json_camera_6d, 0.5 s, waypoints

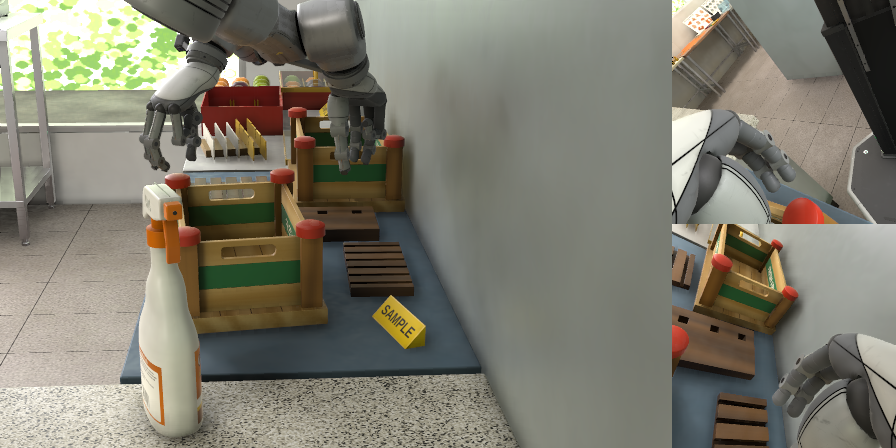R 23 -97 1330, -1 94 33, 41 -30 86, 48, tips 13 19 134, 26 83 135, 7 82 135, -11 44 71. L -252 -105 1406, -1 95 32, 55 -27 79, 49, tips 13 -18 133, 26 -83 135, 7 -83 135, -11 -45 66. Base. Camera 1336, 1 -94 -33
{"right": {"position": [0.023, -0.097, 1.330], "rotation": [-0.912, -0.140, 0.385, 0.410, -0.296, 0.863], "gripper": 0.048, "thumb": [0.013, 0.019, 0.134], "index": [0.026, 0.083, 0.135], "middle": [0.007, 0.082, 0.135], "ring": [-0.011, 0.044, 0.071]}, "left": {"position": [-0.252, -0.105, 1.406], "rotation": [-0.837, -0.182, 0.516, 0.547, -0.268, 0.793], "gripper": 0.049, "thumb": [0.013, -0.018, 0.133], "index": [0.026, -0.083, 0.135], "middle": [0.007, -0.083, 0.135], "ring": [-0.011, -0.045, 0.066]}, "base": [0.000, 0.000, 0.000]}

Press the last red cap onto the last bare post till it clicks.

{"right": {"position": [0.023, -0.098, 1.331], "rotation": [-0.912, -0.139, 0.385, 0.410, -0.296, 0.863], "gripper": 0.048, "thumb": [0.014, 0.019, 0.134], "index": [0.026, 0.083, 0.135], "middle": [0.007, 0.082, 0.135], "ring": [-0.011, 0.044, 0.071]}, "left": {"position": [-0.298, -0.185, 1.438], "rotation": [-0.837, -0.189, 0.514, 0.548, -0.271, 0.792], "gripper": 0.048, "thumb": [0.013, -0.019, 0.134], "index": [0.026, -0.083, 0.135], "middle": [0.007, -0.083, 0.135], "ring": [-0.011, -0.043, 0.072]}, "base": [0.000, 0.000, 0.000]}
